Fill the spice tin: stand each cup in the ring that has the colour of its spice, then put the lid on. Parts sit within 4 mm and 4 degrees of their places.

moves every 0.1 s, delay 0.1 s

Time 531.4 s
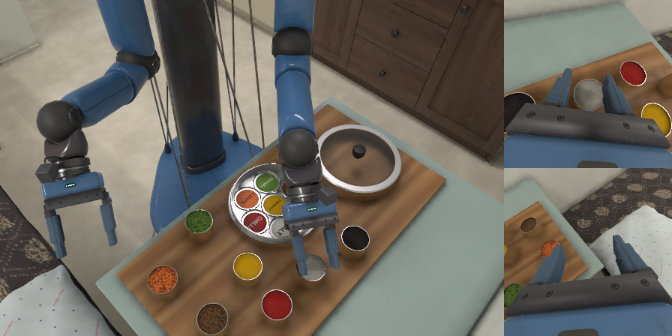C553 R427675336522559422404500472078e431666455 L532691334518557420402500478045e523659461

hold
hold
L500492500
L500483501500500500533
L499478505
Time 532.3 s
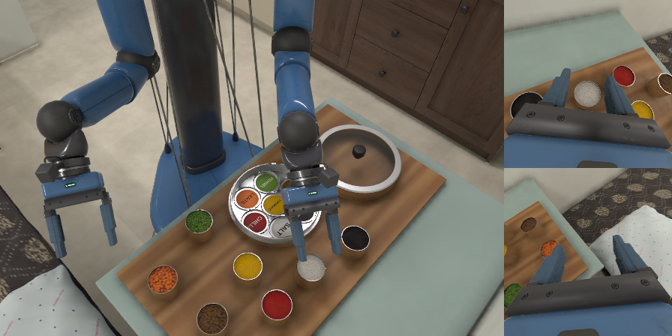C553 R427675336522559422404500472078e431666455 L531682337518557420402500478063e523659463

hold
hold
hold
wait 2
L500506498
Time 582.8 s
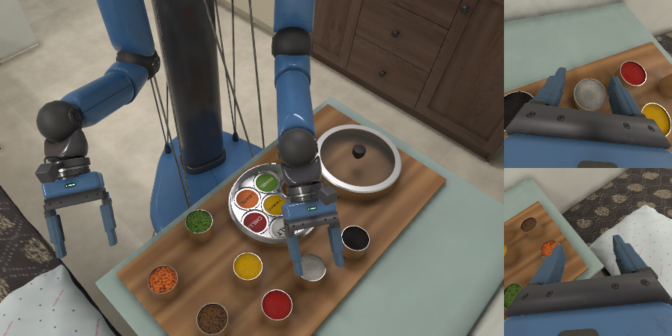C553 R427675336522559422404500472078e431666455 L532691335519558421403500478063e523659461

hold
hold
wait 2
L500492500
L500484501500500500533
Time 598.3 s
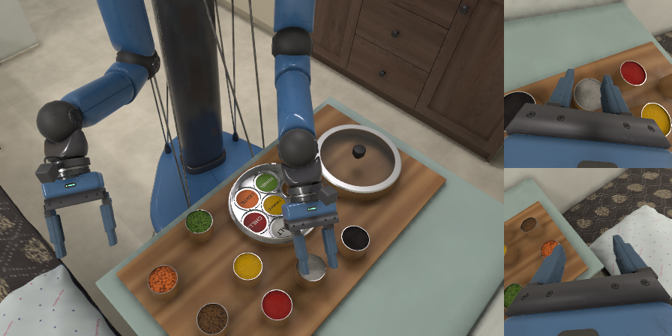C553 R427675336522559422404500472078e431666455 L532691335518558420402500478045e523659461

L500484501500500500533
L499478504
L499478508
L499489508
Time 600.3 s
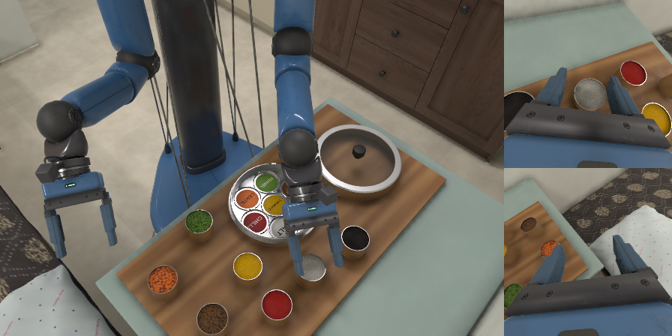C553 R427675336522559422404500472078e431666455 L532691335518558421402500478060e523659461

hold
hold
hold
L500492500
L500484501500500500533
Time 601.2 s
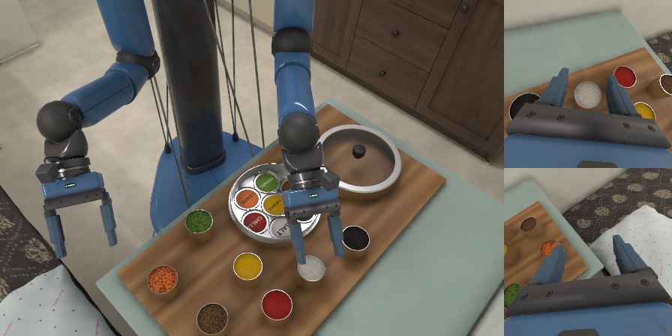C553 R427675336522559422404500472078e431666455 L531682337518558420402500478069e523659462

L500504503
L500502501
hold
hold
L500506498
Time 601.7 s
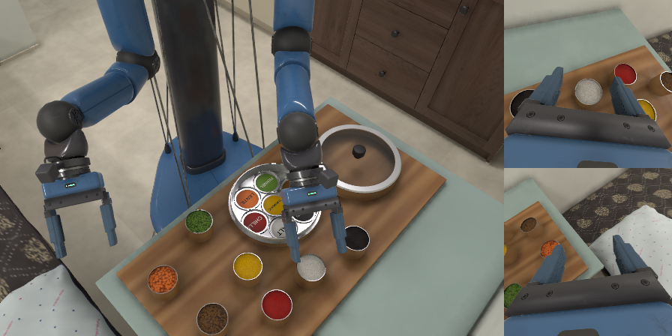C553 R427675336522559422404500472078e431666455 L531683338518558420402500478078e523660464

L501512495
L502514493
L501513494
L500509496
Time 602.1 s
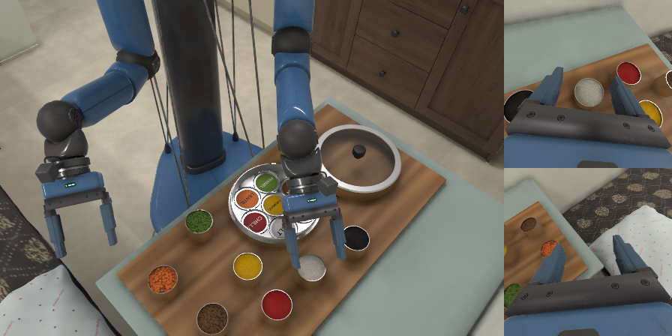C553 R427675336522559422404500472078e431666455 L532688336518558421402500478078e523659462

L500505497500500500467
L500503498
hold
L500501500
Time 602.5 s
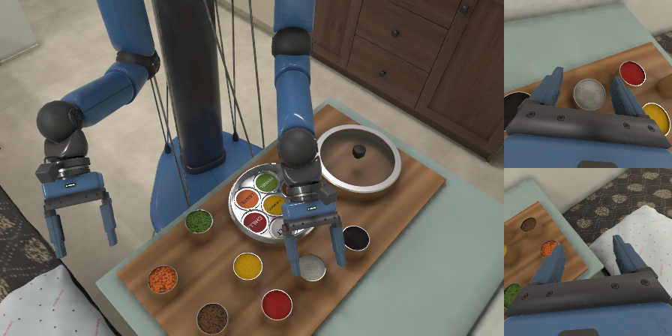C553 R427675336522559422404500472078e431666455 L532691334518558421402500478078e523659461

hold
hold
hold
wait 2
L500492500
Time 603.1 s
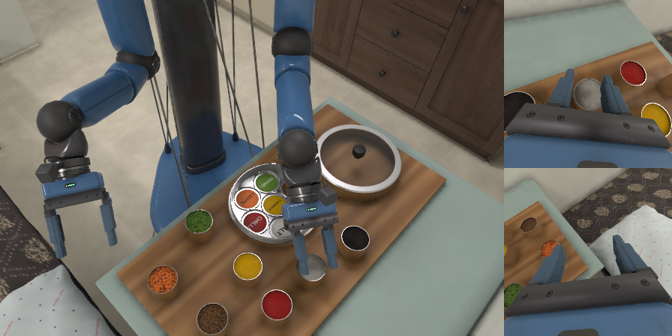C553 R427675336522559422404500472078e431666455 L532691334518558421402500478045e523659461

L500484501500500500533
L500478505
L499478508
L498489508
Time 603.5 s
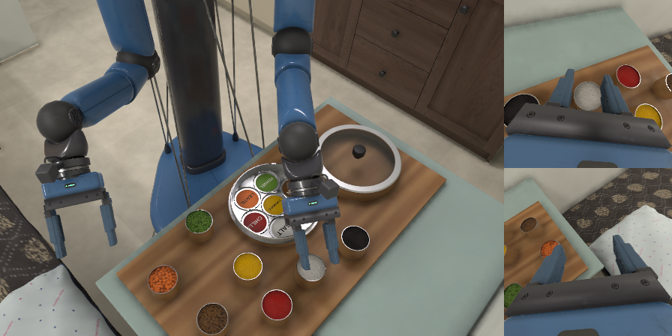C553 R427675336522559422404500472078e431666455 L532685335518558421402500478045e523659462

L499501506
L500504503
hold
hold
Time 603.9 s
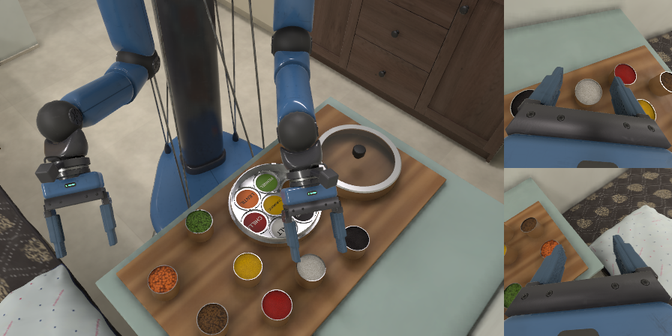C553 R427675336522559422404500472078e431666455 L531683338518558421402500478078e523660464

hold
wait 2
L500506497
L501513494
L501514494
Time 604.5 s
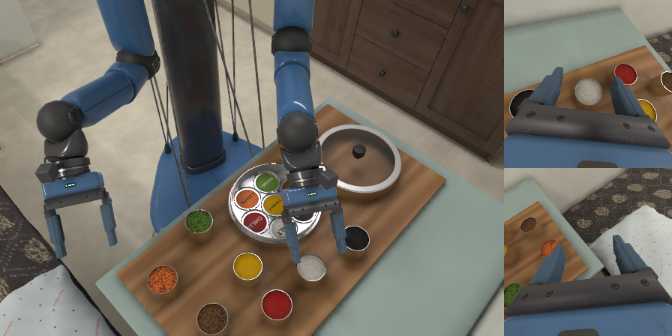C553 R427675336522559422404500472078e431666455 L531684337518558421402500478078e523660463

L501512495
L500509496
L500506497500500500467
L500503499
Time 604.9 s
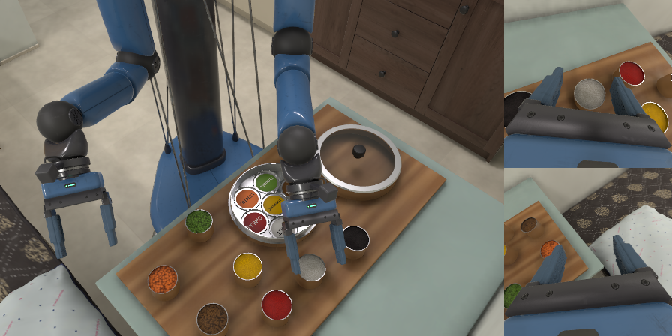C553 R427675336522559422404500472078e431666455 L532690335518558421402500478078e523659462

L500502500
hold
hold
hold
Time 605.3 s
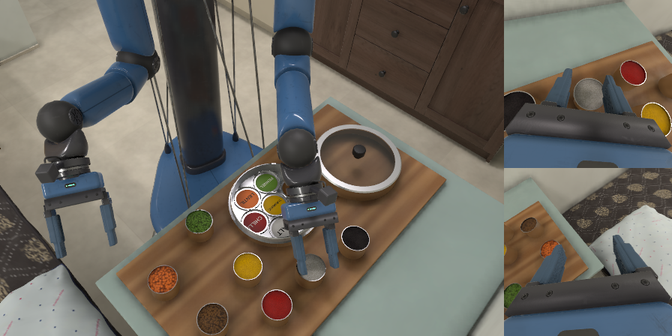C553 R427675336522559422404500472078e431666455 L532691335518558421403500478045e523659461

hold
hold
L500492500
L500484501500500500533
L500479504
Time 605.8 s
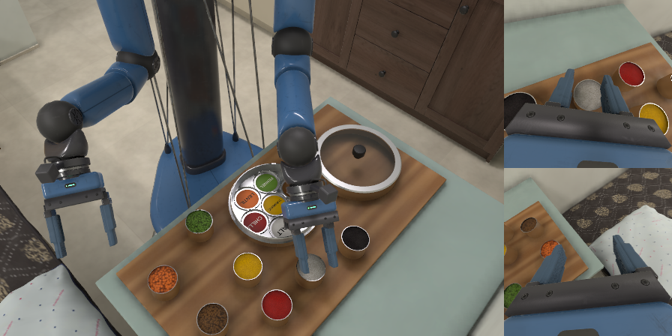C553 R427675336522559422404500472078e431666455 L532688335518558421402501478045e523659461

L499478508
L499489508
L499501506
L499504503
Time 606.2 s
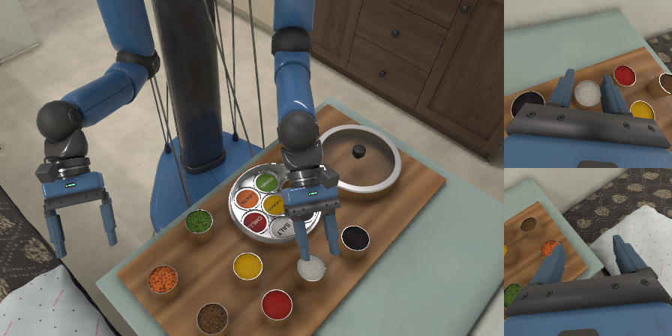C553 R427675336522559422404500472078e431666455 L531682338518558421402500478045e523659463

hold
hold
hold
hold
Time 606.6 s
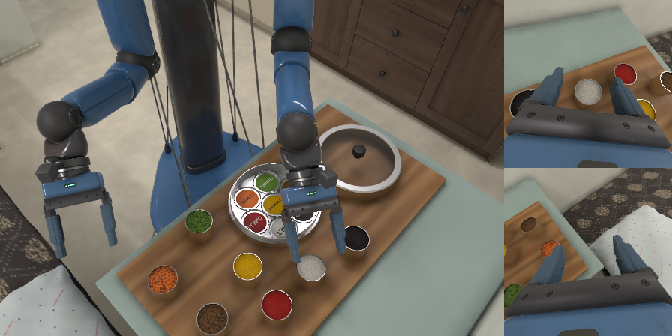C553 R427675336522559422404500472078e431666455 L531683338518558421402500478077e523660464

hold
L501506497
L501513495
L501514494
L501512494
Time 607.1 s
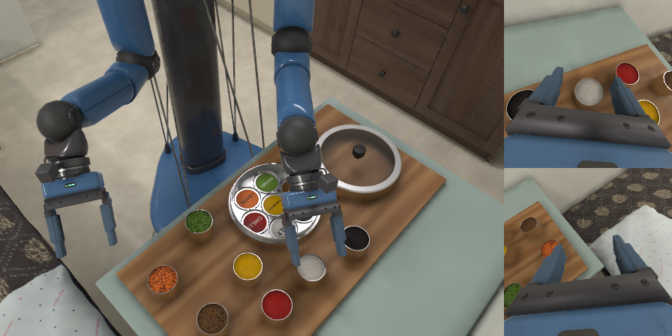C553 R427675336522559422404500472078e431666455 L531685337518558421403501478078e523659463

L501509495
L501506498499500501467
L500503499
L500502500500500500500
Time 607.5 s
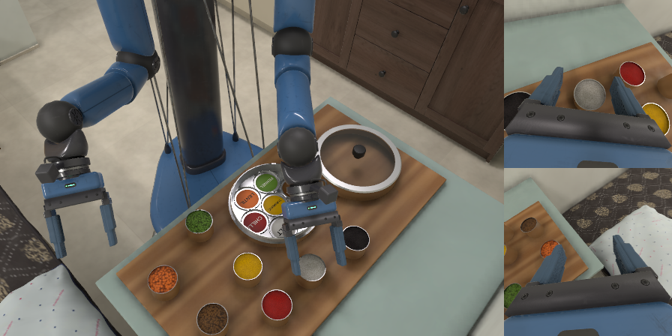C553 R427675336522559422404500472078e431666455 L532690335518558420403500478078e523659461

hold
L500500500
hold
hold
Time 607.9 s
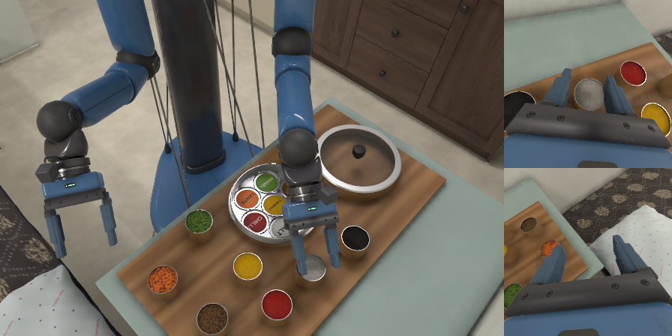C553 R427675336522559422404500472078e431666455 L532691335518558420403500478047e523659461

hold
hold
L500492500
L500484501500500500533
L499478504
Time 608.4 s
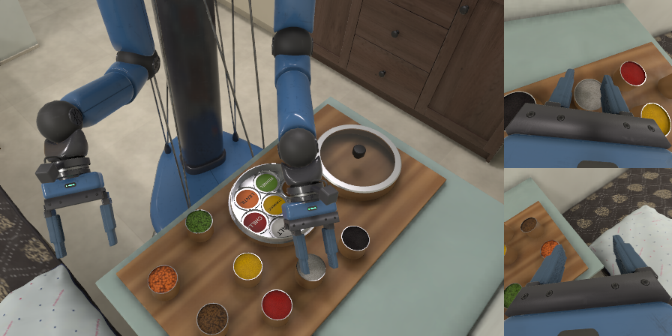C553 R427675336522559422404500472078e431666455 L532690335518557420402500478045e523659461

L498478507
L498489508
L499502507
hold
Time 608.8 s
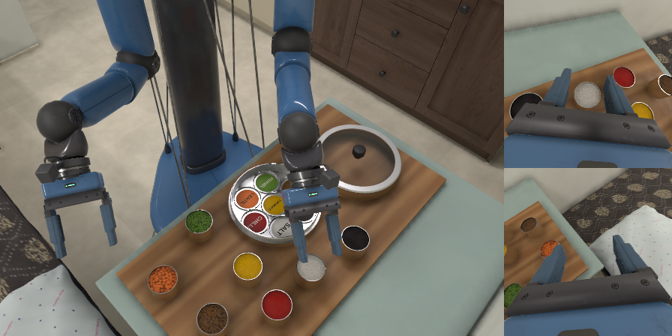C553 R427675336522559422404500472078e431666455 L531682337518558420402500478062e523659463

hold
hold
hold
hold
L500506498
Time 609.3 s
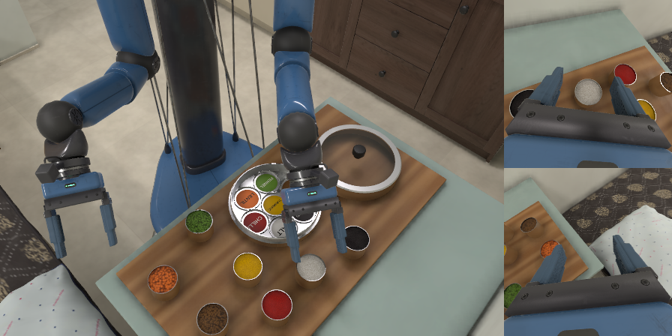C553 R427675336522559422404500472078e431666455 L531683338518558420403500478078e523660464

L500513495
L501514494
L501512494
L501509496
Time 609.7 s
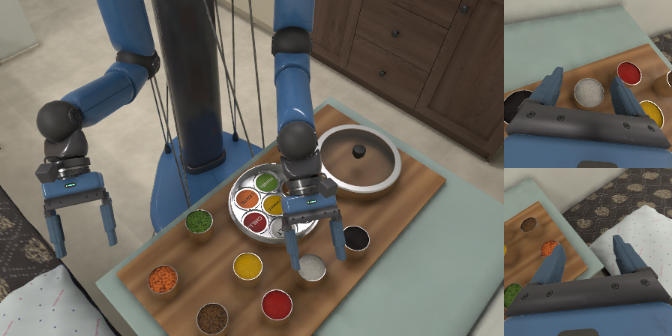C553 R427675336522559422404500472078e431666455 L532688336518558420403500478078e523659463

L501506497500500500467
L500503499
L500502500
L500501500
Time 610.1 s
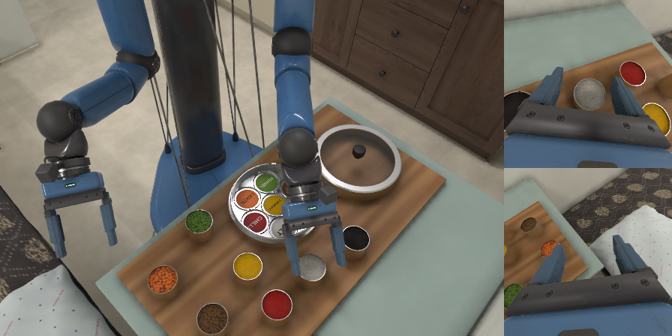C553 R427675336522559422404500472078e431666455 L532691335518558420403500478078e523659461

hold
hold
hold
hold
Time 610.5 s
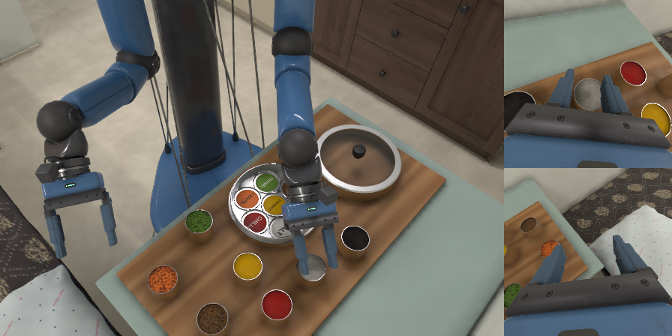C553 R427675336522559422404500472078e431666455 L532691335518558420403500478045e523659461

hold
L500492500
L499484501500500500533
L499479504
L499478508
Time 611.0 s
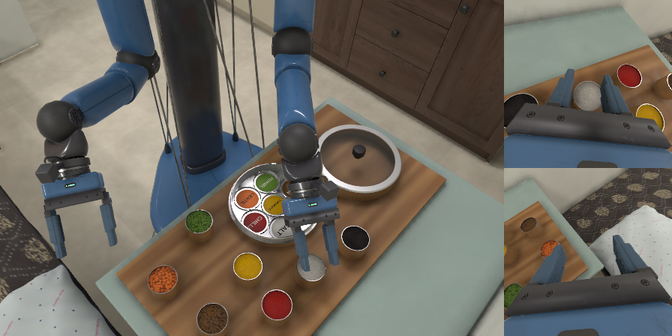C553 R427675336522559422404500472078e431666455 L532686335518558420403500478045e523659461

L499489508
L499501506
L499504503
hold
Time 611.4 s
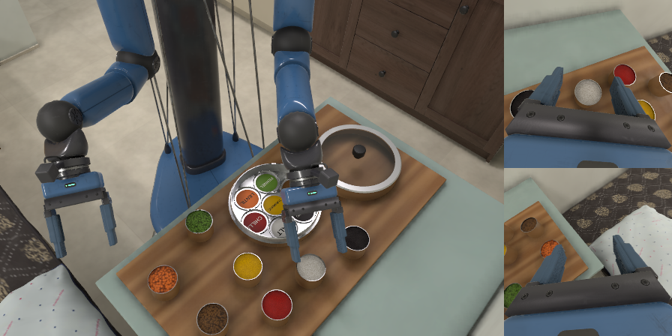C553 R427675336522559422404500472078e431666455 L531683338518558420403500478078e523660464

hold
hold
L501506498
L502513495
L502514494
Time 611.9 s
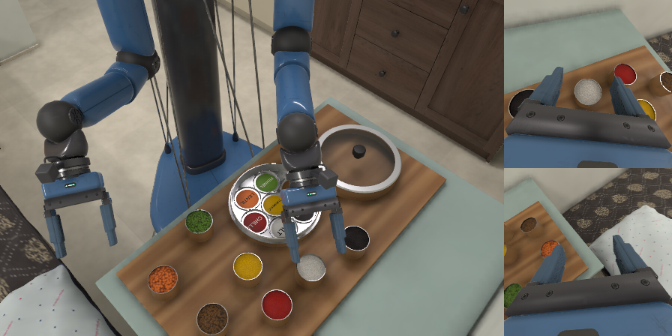C553 R427675336522559422404500472078e431666455 L531684338518558420403500478078e523660464

L501512494
L501509495
L500506497500500500467
L500503499
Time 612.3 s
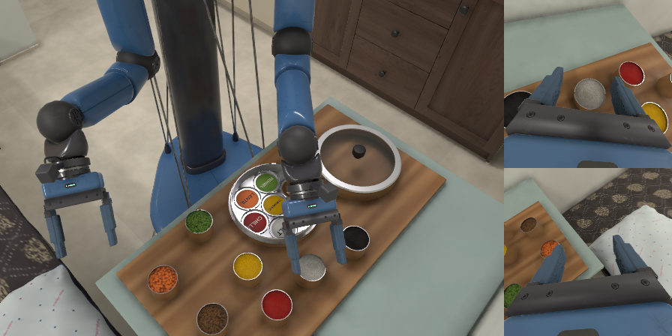C553 R427675336522559422404500472078e431666455 L532689335518558420403500478078e523659462

L500502500
hold
L500500500
hold
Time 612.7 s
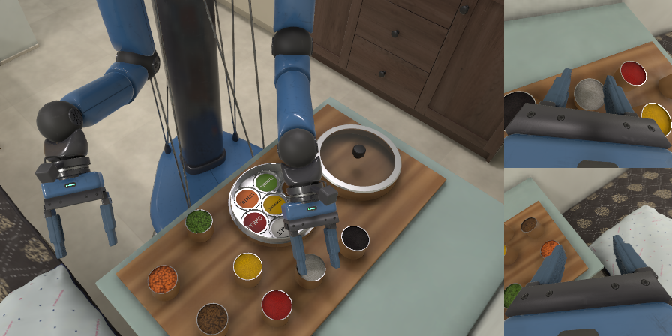C553 R427675336522559422404500472078e431666455 L532691335518558420403500478047e523659461

hold
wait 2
L500492500
L500484501500500500533
L499478504
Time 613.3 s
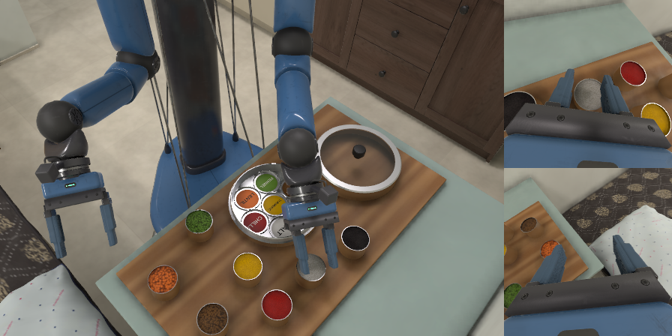C553 R427675336522559422404500472078e431666455 L532690335518558420403500478045e523659461

L498478508
L498489508
L499501506
L500504503
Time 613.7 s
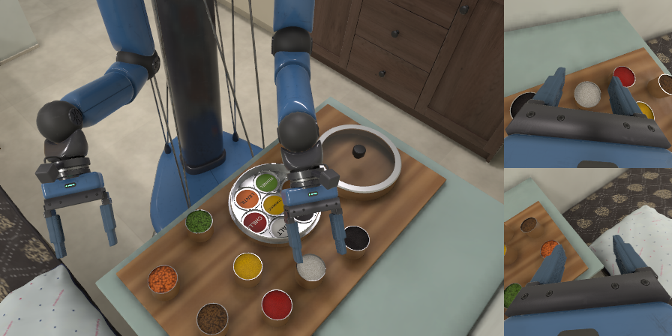C553 R427675336522559422404500472078e431666455 L531682337518558420402500478072e523659463

L500502501
hold
hold
L500506498
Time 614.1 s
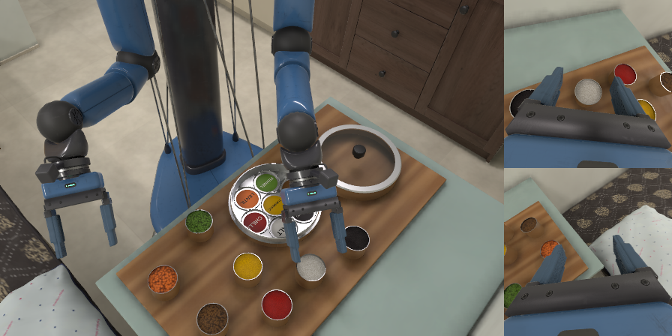C553 R427675336522559422404500472078e431666455 L531683338518558420403500478078e523660464

L501513495
L502514493
L502512494
L501509496
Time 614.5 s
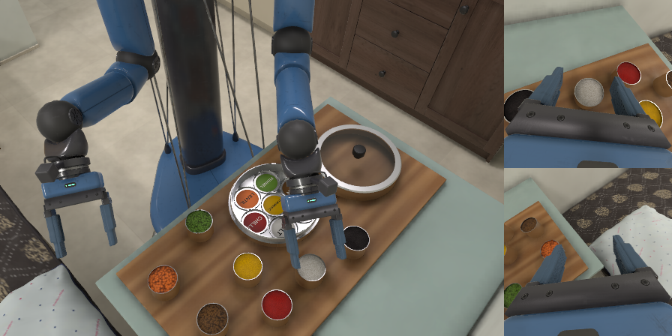C553 R427675336522559422404500472078e431666455 L532688336518558421403500478078e523659462

L500506498500500500467
L500503499
L500502499
hold
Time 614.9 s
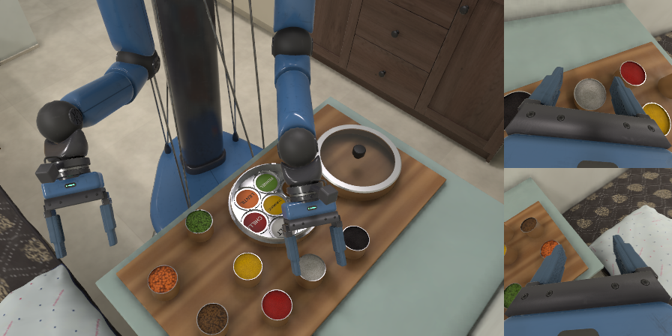C553 R427675336522559422404500472078e431666455 L532691335518558420403500478078e523659461

hold
hold
hold
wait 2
L500492500
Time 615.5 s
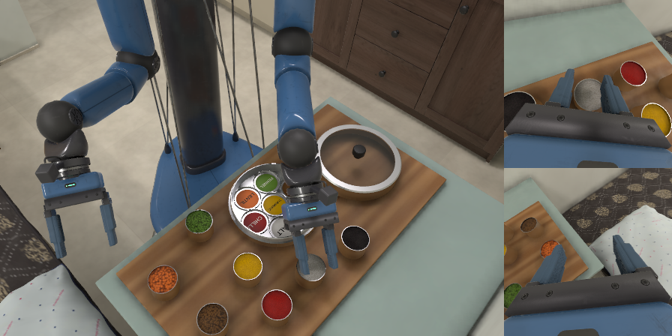C553 R427675336522559422404500472078e431666455 L532691334518558421403500478045e523659461

L500484501500500500533
L499478504
L498478508
L498489508
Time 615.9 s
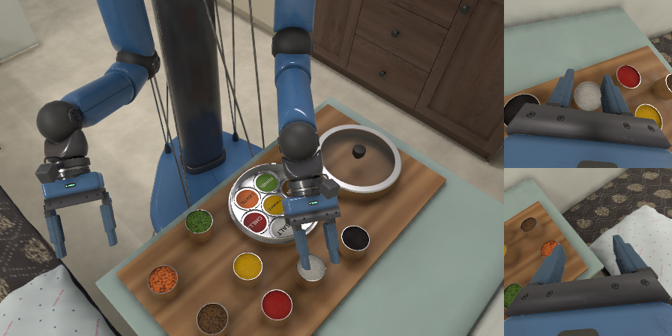C553 R427675336522559422404500472078e431666455 L532685335518558420403500478052e523659461

L499502506
L500504503
L500502501
hold
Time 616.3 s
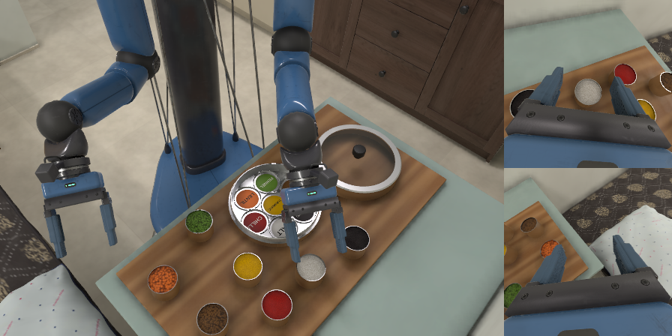C553 R427675336522559422404500472078e431666455 L531683338518558420403500478078e523660464

hold
L500506498
L501512495
L502514494
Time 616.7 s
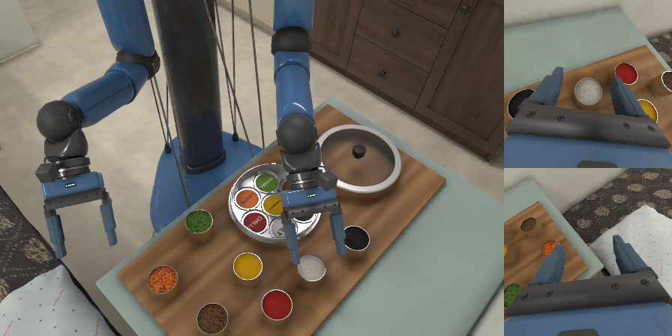C553 R427675336522559422404500472078e431666455 L531685337518558421403500478078e523660464

L502513494
L501509495
L500505497500500500467
L500503499
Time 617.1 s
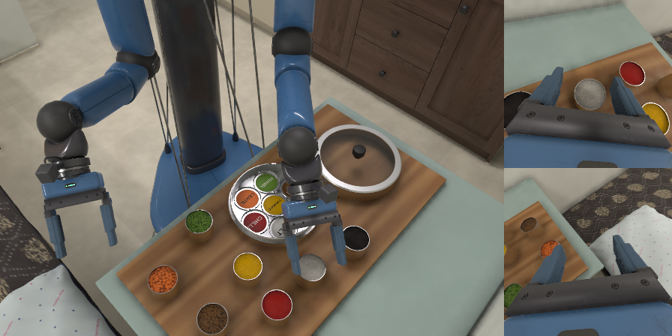C553 R427675336522559422404500472078e431666455 L532690335518558420403500478078e523659462

L500502500
L500501500
hold
hold
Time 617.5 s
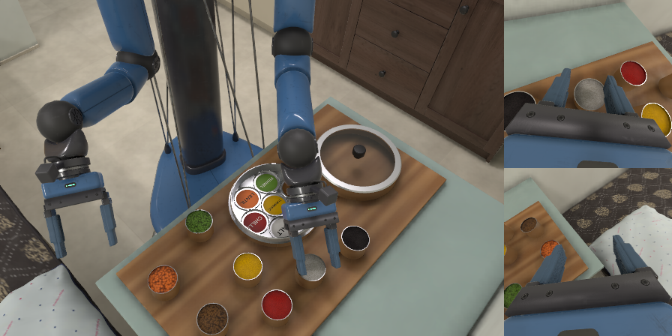C553 R427675336522559422404500472078e431666455 L532691335518558421403500478048e523659461

hold
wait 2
L500492500
L500484501500500500533
L499478504
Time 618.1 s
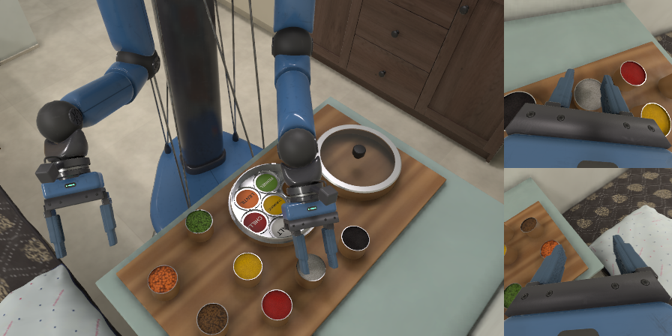C553 R427675336522559422404500472078e431666455 L532690334518558421403500478045e523659461

L498478508
L498489508
L499501506
L500504503
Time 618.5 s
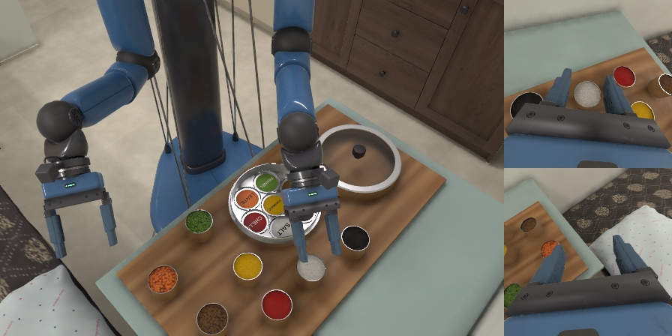C553 R427675336522559422404500472078e431666455 L531682337518558421403500478060e523659463

hold
hold
hold
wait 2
L500506497
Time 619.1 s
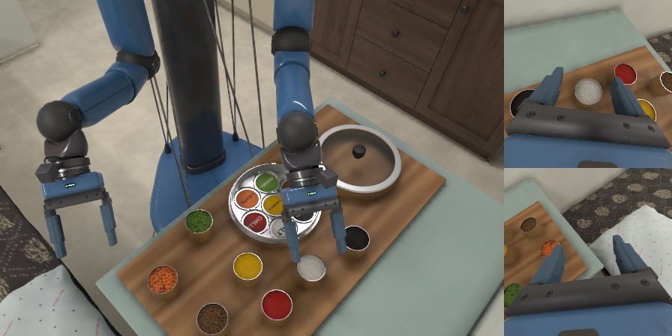C553 R427675336522559422404500472078e431666455 L531683338518558421403500478078e523660464

L501513495
L501514494
L501512494
L501509496
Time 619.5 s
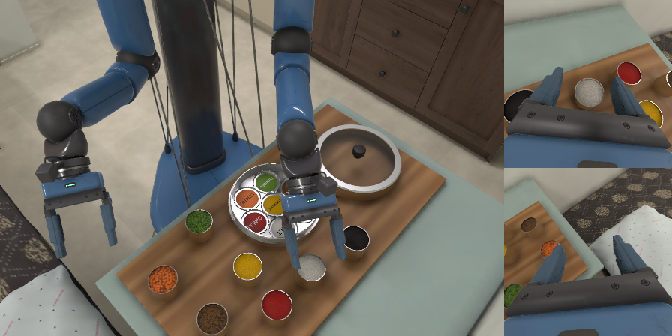C553 R427675336522559422404500472078e431666455 L532688336518558421403500478078e523659462

L501506498500500500467
L500503499
L500502499
hold
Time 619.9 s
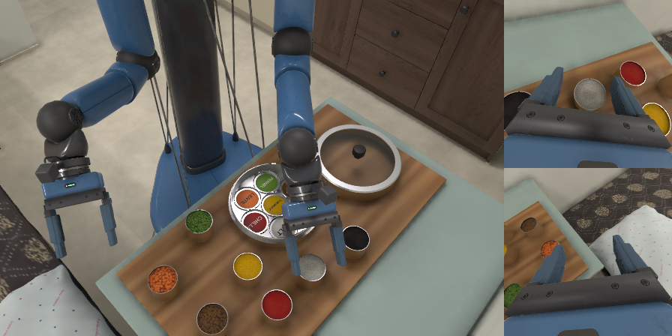C553 R427675336522559422404500472078e431666455 L532691335519558421403500478078e523659461

hold
hold
hold
hold
